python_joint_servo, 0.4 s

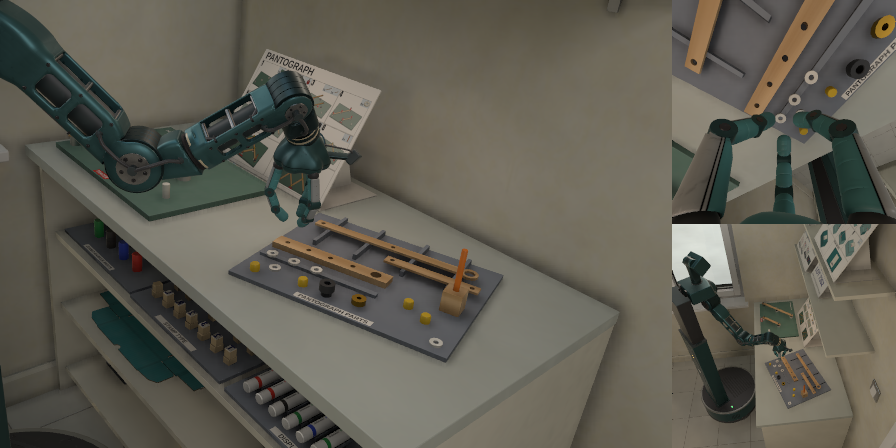R joints 70 37 88 34 -100 135, 305 -455 887, 0 1 -100, -98 21 1, 26, tips 0 -21 153, 19 11 153, -18 10 153. Torso joints 611. Base. Camera -748 -718 1393, 89 16 -43, 23 -97 12
arm.servo_j([1.230, 0.653, 1.532, 0.590, -1.748, 2.364])
arm.gripper.move(0.026)
arm.move_thumb(0.000, -0.021, 0.153)
arm.move_index(0.019, 0.011, 0.153)
arm.move_middle(-0.018, 0.010, 0.153)
torso.move(0.611)
base.move(0.000, 0.000, 0.000)

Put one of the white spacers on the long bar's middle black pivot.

arm.servo_j([1.315, 0.722, 1.285, 0.589, -1.600, 2.237])
arm.move_index(0.019, 0.010, 0.153)
arm.move_middle(-0.018, 0.011, 0.153)
